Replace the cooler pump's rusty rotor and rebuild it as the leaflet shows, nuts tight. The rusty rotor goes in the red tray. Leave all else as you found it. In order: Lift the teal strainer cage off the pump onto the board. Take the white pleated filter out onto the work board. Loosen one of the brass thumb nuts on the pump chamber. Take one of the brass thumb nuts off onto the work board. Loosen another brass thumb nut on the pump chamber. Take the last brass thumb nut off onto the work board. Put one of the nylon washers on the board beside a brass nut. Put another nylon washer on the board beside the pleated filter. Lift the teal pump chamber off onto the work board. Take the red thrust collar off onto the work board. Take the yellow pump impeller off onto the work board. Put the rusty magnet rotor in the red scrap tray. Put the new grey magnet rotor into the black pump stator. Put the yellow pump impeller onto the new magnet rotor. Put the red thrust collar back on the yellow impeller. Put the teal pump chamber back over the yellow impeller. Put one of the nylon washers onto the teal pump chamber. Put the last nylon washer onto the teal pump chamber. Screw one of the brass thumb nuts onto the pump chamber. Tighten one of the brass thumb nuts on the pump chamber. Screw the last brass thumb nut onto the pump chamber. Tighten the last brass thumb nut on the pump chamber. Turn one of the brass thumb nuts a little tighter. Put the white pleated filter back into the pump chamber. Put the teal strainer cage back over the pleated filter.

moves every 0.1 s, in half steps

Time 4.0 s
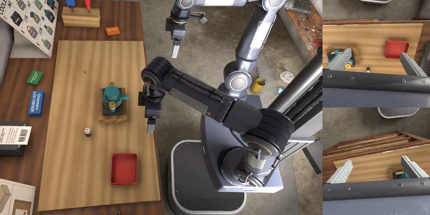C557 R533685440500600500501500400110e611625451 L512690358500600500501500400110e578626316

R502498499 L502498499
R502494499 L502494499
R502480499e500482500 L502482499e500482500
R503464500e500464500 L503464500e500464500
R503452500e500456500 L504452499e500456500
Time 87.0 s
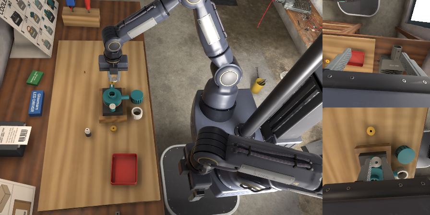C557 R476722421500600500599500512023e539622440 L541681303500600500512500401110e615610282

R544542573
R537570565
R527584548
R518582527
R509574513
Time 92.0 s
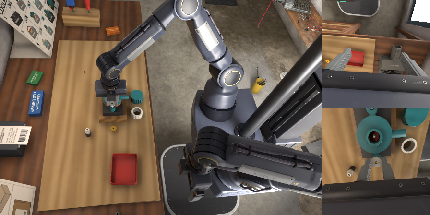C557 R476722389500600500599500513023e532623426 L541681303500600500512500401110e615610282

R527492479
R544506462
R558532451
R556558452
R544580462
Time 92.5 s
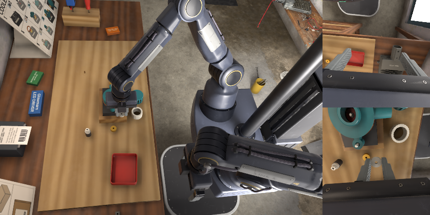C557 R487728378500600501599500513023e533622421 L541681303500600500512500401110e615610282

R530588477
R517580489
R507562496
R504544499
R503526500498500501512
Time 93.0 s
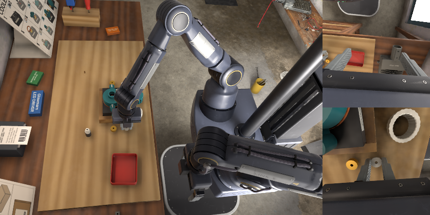C557 R491748375500600500599500513023e524630414 L541681303500600500512500401110e615610282

R501510502
hold
hold
hold
hold
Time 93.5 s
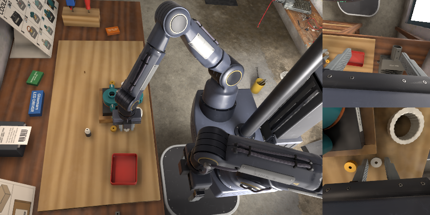C557 R491749375500600500599500513035e524630413 L541681303500600500512500401110e615610282

hold
hold
R501472502
R500444503500506500504
R497418508500536500500
R492402515500570500509
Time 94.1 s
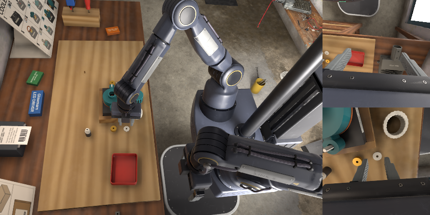C557 R491739376500600500600500502035e529625416 L541681303500600500512500401110e615610282

R480404535500592500500
R467416554500604500511
R459432566500606500500
R453444574500606500500
R448460581500606500500
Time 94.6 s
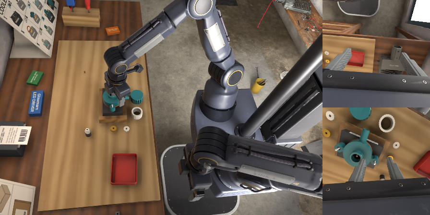C557 R480716393499600500549500413046e540616421 L541681303500600500512500401110e615610282

R450480580500598500500
R470520552500562500500
R491554518500522500500
R501556502
R503538500
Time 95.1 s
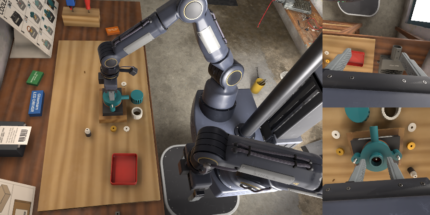C557 R474724402500600500513500401046e536620420 L541681303500600500512500401110e615610282

R503520500
hold
R503500500500500500500
hold
R503498500500500500460
R503498500500500500460
R501498502500500500460
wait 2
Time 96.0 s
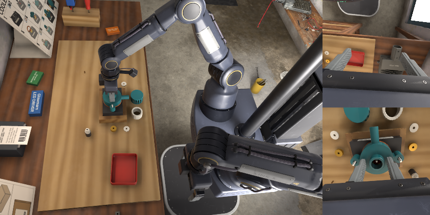C557 R474726402500600500513500401046e534621420 L541681303500600500512500401110e615610282

hold
hold
R502498499500500500465
R502496499
R503482500
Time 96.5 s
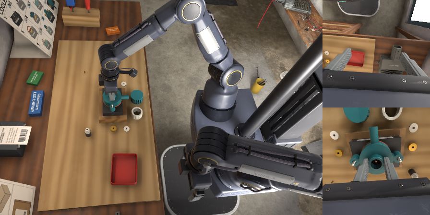C557 R474726402500600500513500401033e534621420 L541681303500600500512500401110e615610282

R501462502
R501446502
R503444500
R502464499
R500488500
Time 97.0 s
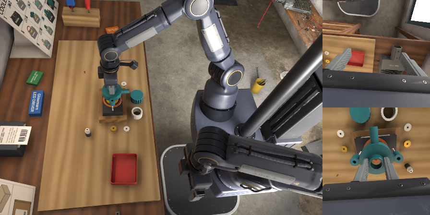C557 R474714402500600500513500401033e539617421 L541681303500600500512500401110e615610282

hold
hold
R503488519
R504478541
R502482567
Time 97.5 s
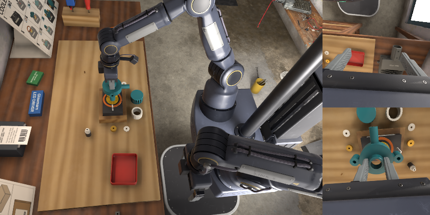C557 R474712408500600500513500401033e541616424 L541681303500600500512500401110e615610282

R500492587
R501502597
R502512598
R502520595
R500528592
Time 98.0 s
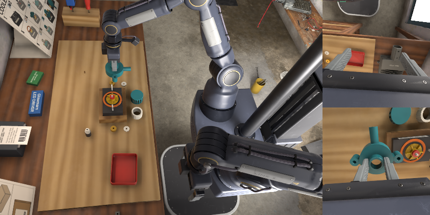C557 R474715434500600500513500401033e542617433 L541681303500600500512500401110e615610282

R500542587
R502554580
R502564567
R502574551
R502572533
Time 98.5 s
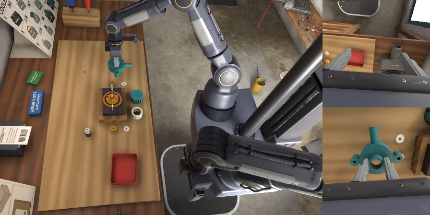C557 R474733452501600500513500401033e535625440 L541681303500600500512500401110e615610282

R502558514
R503542503
R503530500501500502514
R502514499
R502502499
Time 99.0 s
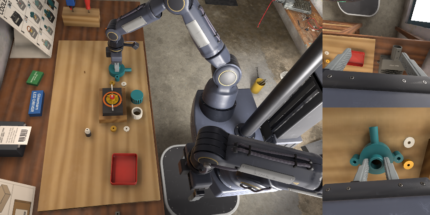C557 R474742453500600500513500401036e530630442 L541681303500600500512500401110e615610282

R502500499
hold
hold
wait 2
R502472499
R502446493500500500495
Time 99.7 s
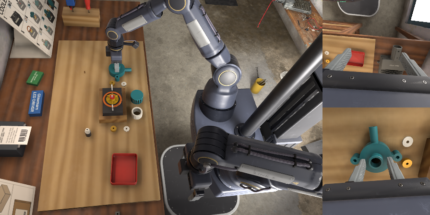C557 R474740453500600500513500401047e531629442 L540681304500600500512500401110e615610282

R501432465
R504434434500500500490
R501438412
R503450408499500498486
R504458400
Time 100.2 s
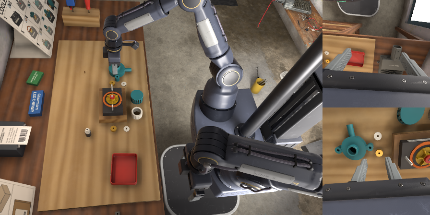C557 R474723435500600500513500401040e538620434 L541681303500600500512500401110e615610282

R502464398
R501466397
R502472398
R503490405
R502510419
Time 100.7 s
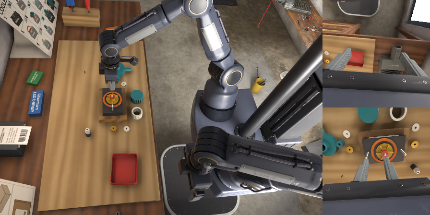C557 R474716408500600500513500401033e539617424 L541681303500600500512500401110e615610282

R502540453
R502560487
R503554500
R501538502
R501520502
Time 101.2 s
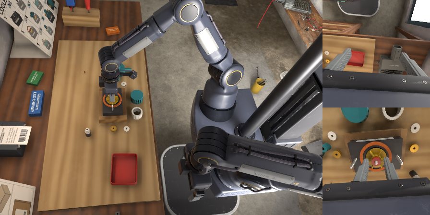C557 R474729402500600500513500401033e533622419 L541681303500600500512500401110e615610282

hold
R503498500
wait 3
R501498502500500500467
hold
hold
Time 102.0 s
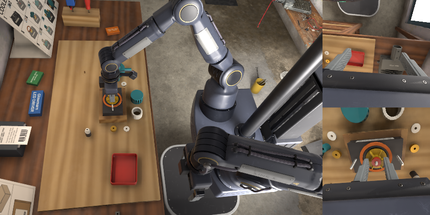C557 R474729402500600500513500401024e533622419 L541681303500600500512500401110e615610282

hold
hold
hold
R503486500
R503466500
R503462500
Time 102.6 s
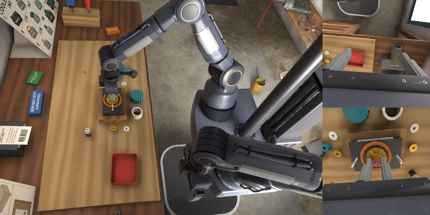C557 R474726402500600500513500401020e534620420 L541681303500600500512500401110e615610282

R503478500
hold
hold
hold
R484496500
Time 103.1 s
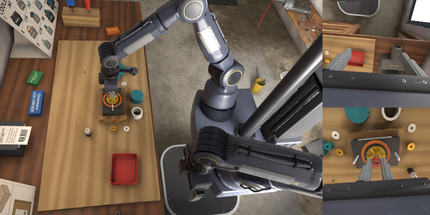C557 R474723401500600500513500401020e536620420 L541681303500600500512500401110e615610282

R465498496
R441518492
R423542490
R426564490
R438576492
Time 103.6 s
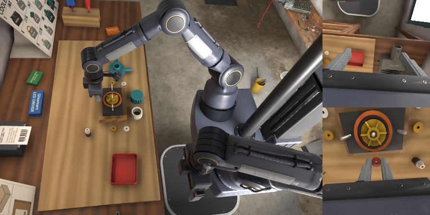C557 R458732399501600500513500401020e522632416 L540681303500600500512500401110e615610282

R462576496
R483566499
R493550501
R500536500501500502513
R503518500
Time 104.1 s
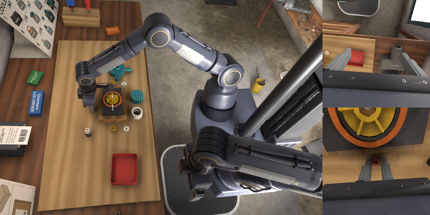C557 R452748399500600500513500401020e514644413 L541681303500600500512500401110e615610282

hold
R501500502
hold
hold
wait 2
R503476500498500501503
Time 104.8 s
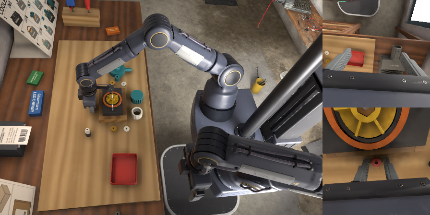C557 R452749399500600501513500401033e514644413 L541681303500600500512500401110e615610282

R503452500498500501513
R506428500
R511412501500500500523
R520406502
R531406505502500499505
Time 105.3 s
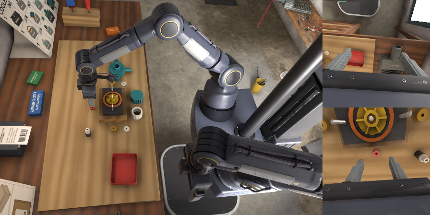C557 R454729399499600500513500401056e521633415 L541681303500600500512500401110e615610282

R545414506
R557426509
R573450511
R583480511
R556530507
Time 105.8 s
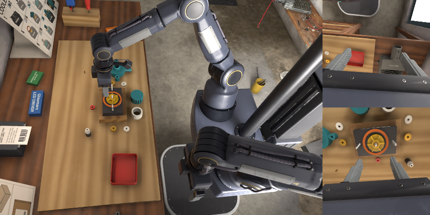C557 R471714401499600500513500401061e538618420 L541681303500600500512500401110e615610282

R528568502
R508578501
R504564502
R503544503
R503532500
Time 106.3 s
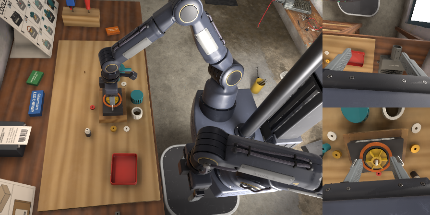C557 R474730402500600501513501401061e532622419 L541681303500600500512500401110e615610282

R502516499
hold
R501498502
hold
R501498502498498501460
R500498500498498501460
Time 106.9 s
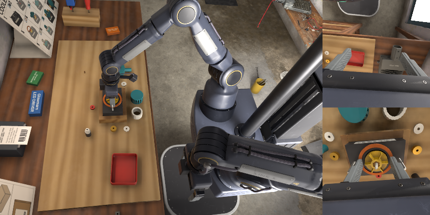C557 R474733402500600500513500401061e531623419 L541681303500600500512500401110e615610282

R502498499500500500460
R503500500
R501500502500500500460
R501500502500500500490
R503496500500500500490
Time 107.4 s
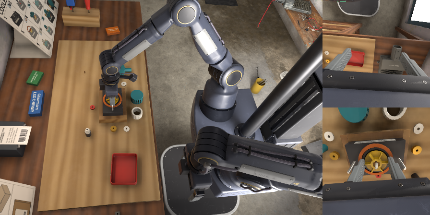C557 R474733401500600500513500401050e531623419 L541681303500600500512500401110e615610282

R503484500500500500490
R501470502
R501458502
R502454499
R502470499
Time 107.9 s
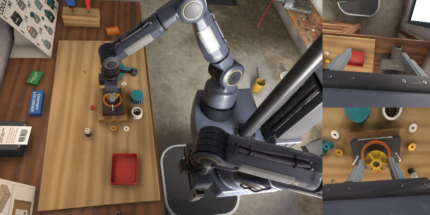C557 R474724401500600500513500401052e535620420 L541681303500600500512500401110e615610282

R503488500
hold
hold
R493488516
R483478533
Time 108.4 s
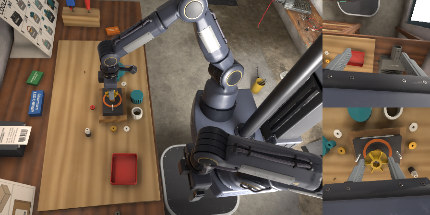C557 R473722404500600500513500401050e536620421 L541681303500600500512500401110e615610282

R470484554
R459498572
R454512579
R455524580
R460540573
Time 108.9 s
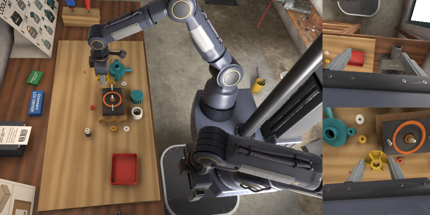C557 R461725423500600500513500401050e530626427 L541681303500600500512500401110e615610282

R465552564
R470568552
R478576539
R488572523
R496558511
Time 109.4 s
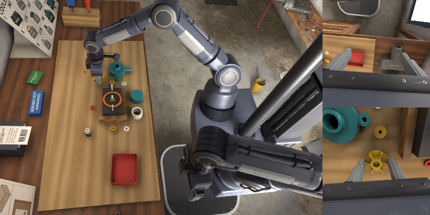C557 R455743434500600500513500401050e520639432 L540681303500600500512500401110e615610282

R500542503
R501530502500502500510
R502514499
hold
hold
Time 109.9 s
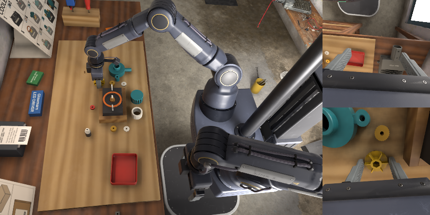C557 R455749434500600500512500401060e517643432 L541681303500600500512500401110e615610282

hold
hold
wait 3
R503476500
R503450500501500502490
R506426495
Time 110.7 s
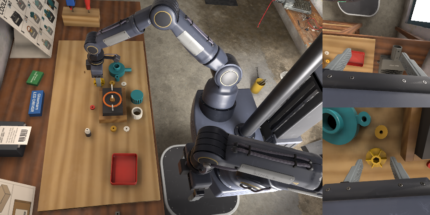C557 R455742434500600501512501401060e519639432 L541681303500600500512500401110e615610282

R510412487500500500480
R516408476
R523412465499498498480
R531420450
R537434439500500500500
